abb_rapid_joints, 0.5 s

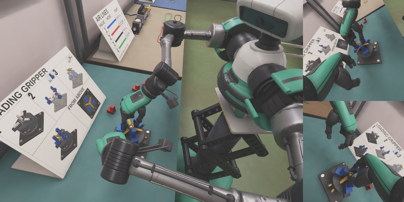R joints 96 3 -89 90 -126 75 -110, 484 173 139, 2 3 -100, 94 35 3, 9, tips 16 29 125, 16 64 126, 6 44 66, -10 42 59, -21 40 54. L joints 110 70 -104 89 124 -67 -58, 510 308 147, 0 2 -100, -33 94 1, 41, tips 15 -19 124, 24 -75 125, 6 -75 125, -10 -40 66, -21 -39 60. Torso joints 256. Base. Camera 461 548 634, -7 -71 -70, -99 0 10
T_ROB_R: MoveAbsJ [95.9,3.3,-88.6,89.5,-126.3,75.3,-109.6], vmax, fine, tool0;
T_ROB_R: g_MoveTo 9.3;
T_ROB_R: Set_thumb [16.4,29.4,124.9];
T_ROB_R: Set_index [15.8,63.8,126.3];
T_ROB_R: Set_middle [6.2,43.6,66.2];
T_ROB_R: Set_ring [-9.6,41.7,59.2];
T_ROB_R: Set_little [-21.5,40.2,53.6];
T_ROB_L: MoveAbsJ [109.8,69.9,-103.9,89.2,124.5,-67.1,-58.5], vmax, fine, tool0;
T_ROB_L: g_MoveTo 41.3;
T_ROB_L: Set_thumb [15.0,-18.8,124.0];
T_ROB_L: Set_index [23.7,-75.1,125.2];
T_ROB_L: Set_middle [6.1,-75.0,124.8];
T_ROB_L: Set_ring [-9.8,-40.1,65.9];
T_ROB_L: Set_little [-21.4,-38.8,59.7];
Set_torso [256.3];
Set_base [0.0,0.0,0.0];

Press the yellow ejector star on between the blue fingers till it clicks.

T_ROB_R: MoveAbsJ [99.6,5.8,-85.2,94.6,-121.4,80.7,-109.7], vmax, fine, tool0;
T_ROB_R: g_MoveTo 12.6;
T_ROB_R: Set_thumb [15.4,27.4,124.9];
T_ROB_R: Set_index [14.7,66.3,125.3];
T_ROB_R: Set_middle [6.2,43.6,69.7];
T_ROB_R: Set_ring [-9.8,41.9,64.0];
T_ROB_R: Set_little [-21.7,40.1,58.3];
T_ROB_L: MoveAbsJ [109.8,69.9,-103.9,89.2,124.4,-67.1,-58.4], vmax, fine, tool0;
T_ROB_L: Set_thumb [14.5,-19.0,124.0];
T_ROB_L: Set_index [23.6,-75.3,125.0];
T_ROB_L: Set_middle [6.1,-75.0,124.7];
T_ROB_L: Set_ring [-9.8,-40.0,65.9];
T_ROB_L: Set_little [-21.1,-38.9,59.1];
